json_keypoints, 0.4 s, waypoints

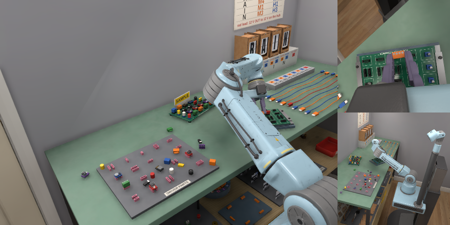R 447 -310 72, -60 34 -72, 50 87 -1, 20. Base. Camera -110 469 577, 75 -47 -47, -57 -82 -8
{"arm": {"points": [519.4, -351.0, 159.3, 437.5, -327.6, 72.6, 457.2, -293.3, 72.2]}, "base": [0.0, 0.0, 0.000]}

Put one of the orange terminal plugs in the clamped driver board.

{"arm": {"points": [514.7, -366.3, 144.7, 437.0, -331.7, 59.4, 447.5, -314.5, 59.2]}, "base": [0.0, -0.1, 0.000]}
